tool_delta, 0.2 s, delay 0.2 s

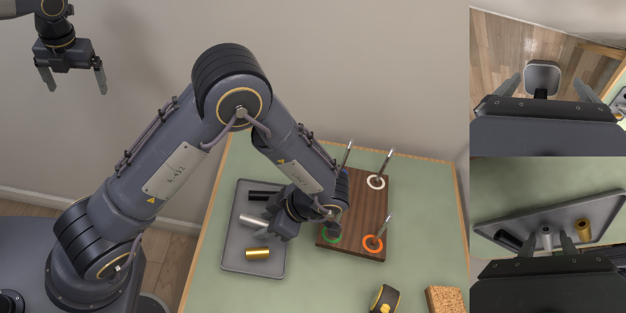R 79 805 438, -47 86 17, -34 0 -94, 48. L -352 634 697, 0 100 0, 100 0 -7, 110. Camera 827, 1 79 62, 100 -2 0

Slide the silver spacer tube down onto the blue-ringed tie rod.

R500499500500501500452 L500500500500500500500
